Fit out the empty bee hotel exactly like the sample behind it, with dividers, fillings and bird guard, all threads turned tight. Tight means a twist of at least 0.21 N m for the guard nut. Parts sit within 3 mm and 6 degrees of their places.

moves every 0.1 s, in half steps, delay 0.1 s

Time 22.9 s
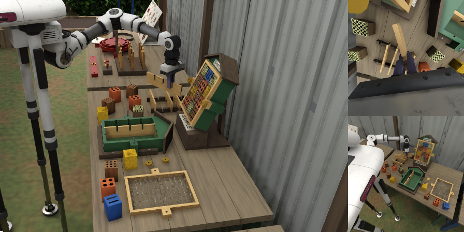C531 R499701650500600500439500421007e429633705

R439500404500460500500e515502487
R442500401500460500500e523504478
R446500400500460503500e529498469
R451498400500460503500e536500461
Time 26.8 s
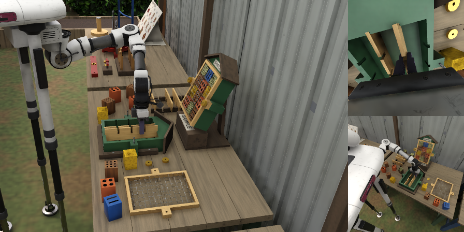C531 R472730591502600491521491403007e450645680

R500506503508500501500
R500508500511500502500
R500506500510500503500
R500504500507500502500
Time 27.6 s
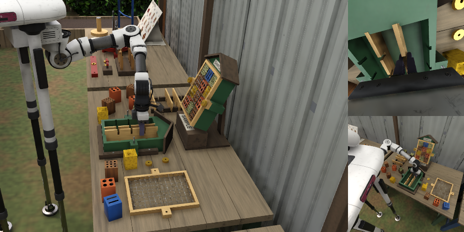C531 R472731591500600498522498402007e452644676

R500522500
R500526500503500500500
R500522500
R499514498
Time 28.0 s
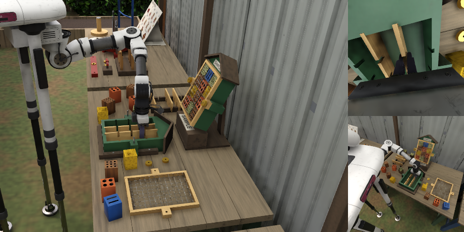C531 R472735591500600500522500402007e453646674

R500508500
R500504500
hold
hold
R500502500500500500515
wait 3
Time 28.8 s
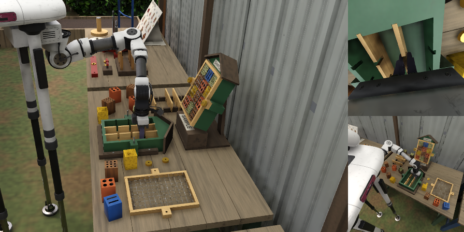C531 R472737591500600500522500402007e453647674

hold
hold
hold
hold
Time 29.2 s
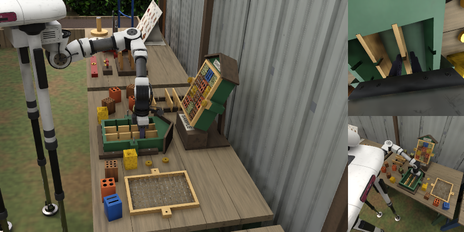C531 R472737591500600500522500402022e453647674

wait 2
R500486500
R500468500
R501444502
R504426509500504500493
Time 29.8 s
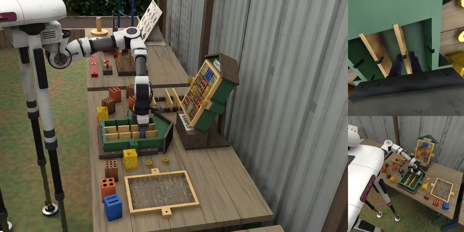C531 R472734591500600500522500402022e453646674

R516424535500520500500
R532434566500534500500
R541454589500544500500
R545470598500548500500
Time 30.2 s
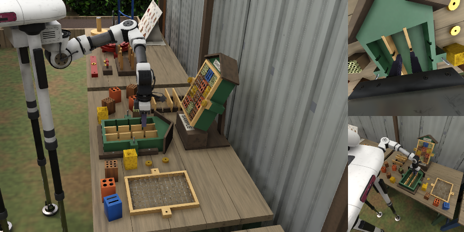C531 R476718600500600500505500400016e446638685

R545486601500550500500
R546494603500550500500
R547498604502550499500
R547498604502550499500
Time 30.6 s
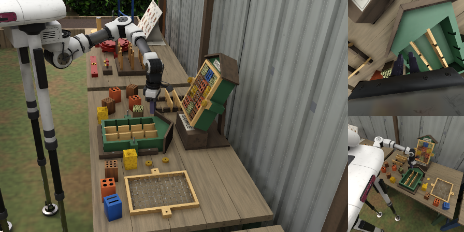C531 R484715618500600499475499403015e440639695

R546500603502550499500
R546502603500550500500
R547502604500552500500
R547500604500552500500
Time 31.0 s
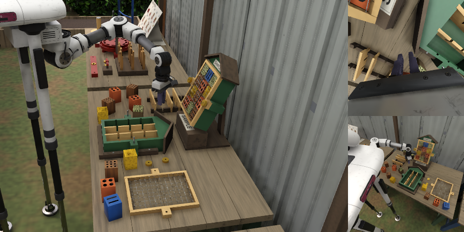C531 R494715640500600500443500418015e433642705

R546500603502550499500
R546502603502550499500
R546502603502550499500
R546502603500550500500
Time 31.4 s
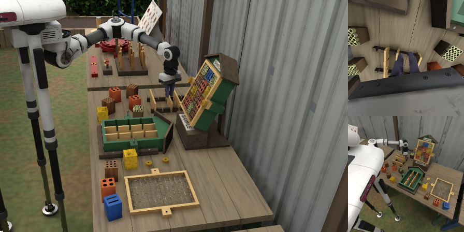C531 R504715664500600500415500447015e428647711

R542502594500546500500
R535504581502538499500
R526506558502526499500
R517508537502514499500
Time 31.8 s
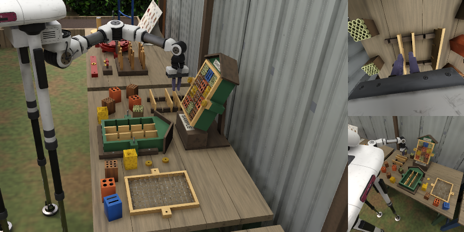C531 R512716680500600499404500472015e428650712

R510506517
R505502506
R501500502
hold
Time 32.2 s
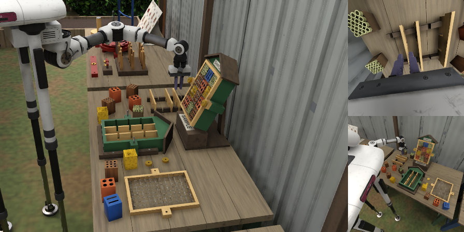C531 R514717685500600500403500478015e428651711

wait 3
R499512508
R496528515
R494552522
R493568520498502501500
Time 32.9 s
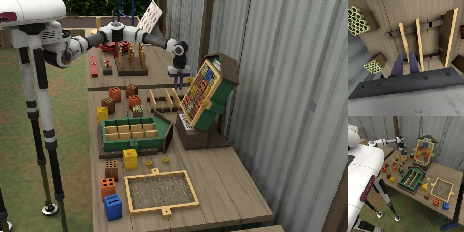C531 R514719687501600500403501477015e428652712

R493572515
R498566507
R498548501
R500534500
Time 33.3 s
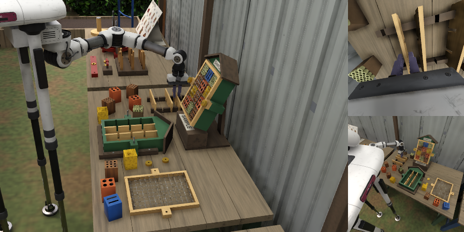C531 R513733690500600499402500478015e427659713

R500516500
hold
hold
R500500500502500499484
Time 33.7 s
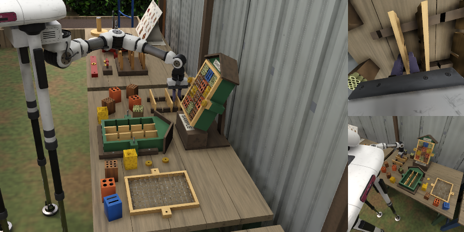C531 R513737690500600499402500478015e427662713

hold
hold
hold
hold
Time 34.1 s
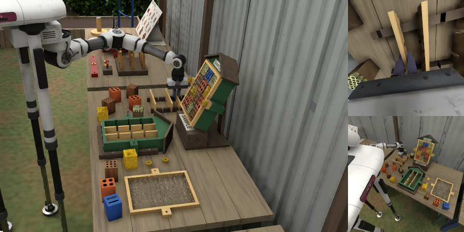C531 R513737690501600500402501478007e427661713

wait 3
R500484500
R500466500
R499440498
R494422492
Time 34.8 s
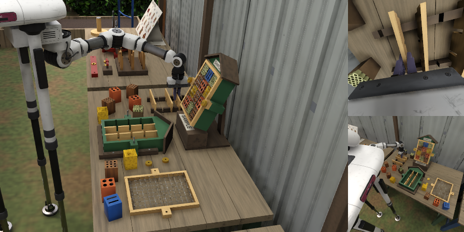C531 R513734690501600500402501478007e427660713

R485408476
R471408457
R456428433
R443452420
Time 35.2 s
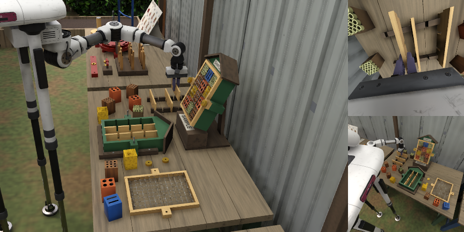C531 R510717685501600500402501478007e424650714

R438474409e483480507
R437488405
R438498402
R441500400498500501500
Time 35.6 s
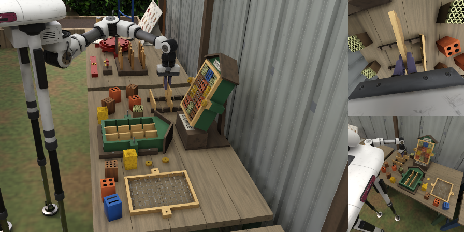C531 R498710668501600501402501478007e421645715

R447500398
R452500394
R458500392
R461498390
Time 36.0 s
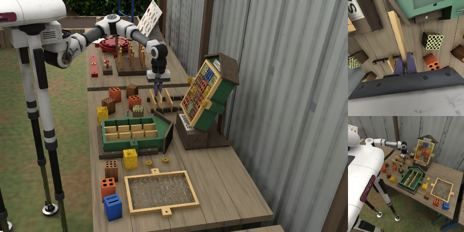C531 R486711647500600500402501478007e425642712

R465498389
R470500388
R474504387
R475506389
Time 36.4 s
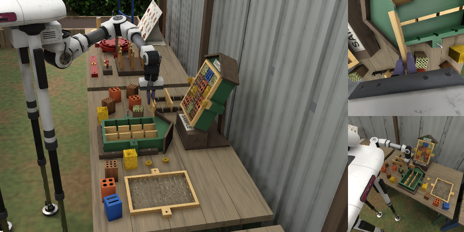C531 R478711621500600501402500478007e438640698

R478514399
R481522414
R487526442
R495524469
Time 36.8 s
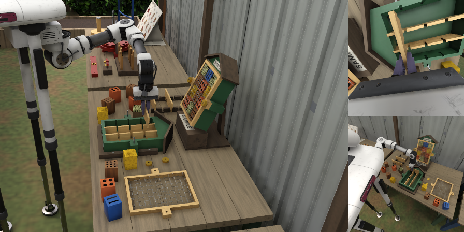C531 R474713604500600501402500478007e446641688

R499516488
R499508496
hold
hold
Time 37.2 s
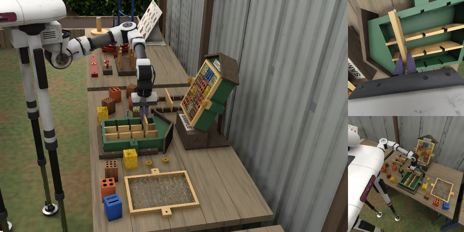C531 R473717599500600500402500478007e448643684

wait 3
R498510501502500506500
R496520501502500513500
R496522501503500515500
R498516501504500512500
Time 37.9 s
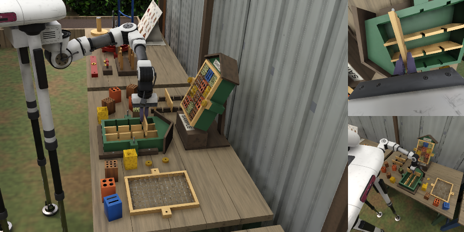C531 R473719599495600501403495478007e449645683

R500512500
R499508498
R501506494
R501504494
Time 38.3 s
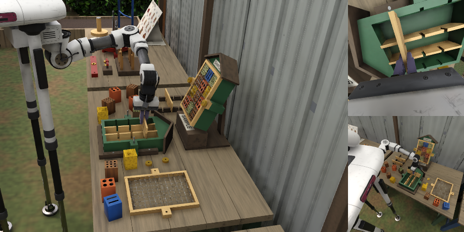C531 R473722599491600503403492478007e450647682

R502504496498500501500
R500504497
R500504500
hold
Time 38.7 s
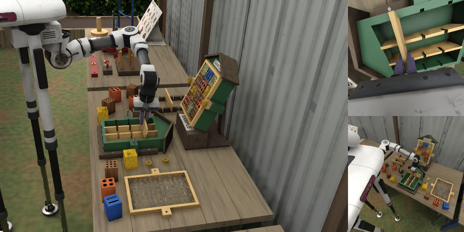C531 R473723599490599502403491478007e450647681

R500502503
R499504506499500498500
R500508503496500498500
R499508498494500499500
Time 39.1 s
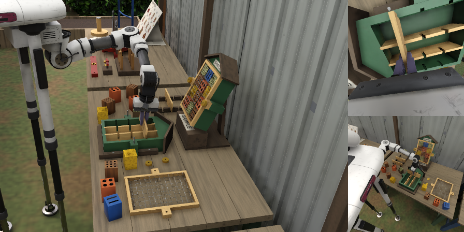C531 R473723599491600502403491478007e450648682

R500506497
hold
hold
hold
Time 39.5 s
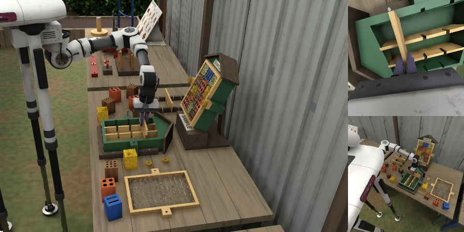C531 R473724599491600499403491479007e450649683

R498508501497500500500
R498516501
R500522503
R501520502
R500516500
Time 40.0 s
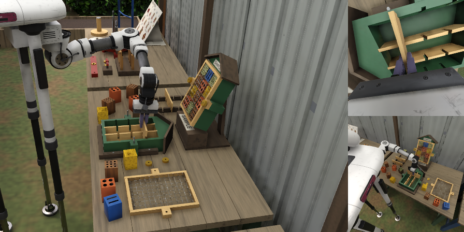C531 R473727599491600498403491479007e450650684

R500514500
R503510500
R506504501
R507504502
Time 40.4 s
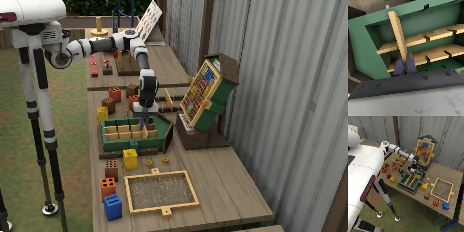C531 R473730599491600498403491479007e450652684

R506504501499500498500
R503504500499500496500
R501506502501500492500
R500508500503500490500
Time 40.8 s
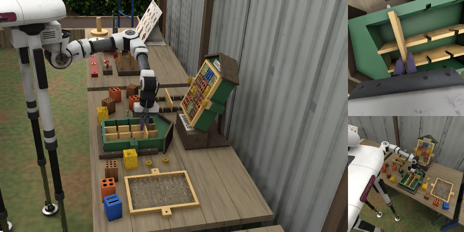C531 R473730599493600498403492479007e450652684

R499506498503500490500
R499502498501500494500
hold
hold
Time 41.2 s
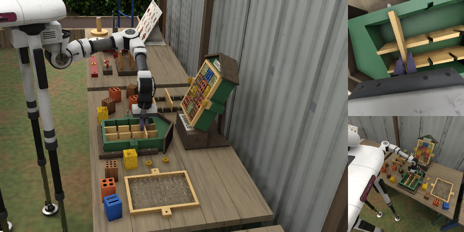C531 R473732599498600499402498478007e450651683

R498510501500500497500
R498522501
R500526500500500497500
R500524500
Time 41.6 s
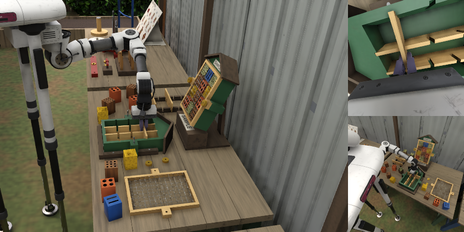C531 R473735599500600500402500478007e450652683

R500516500
R498508501
R500504500
hold
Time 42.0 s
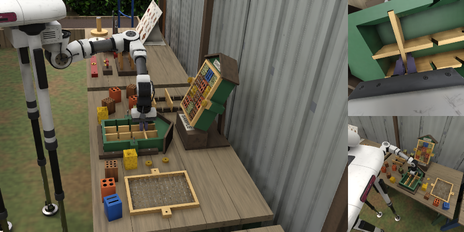C531 R473737599500600500402500478007e450653683

hold
R500502500500500500515
hold
hold
hold
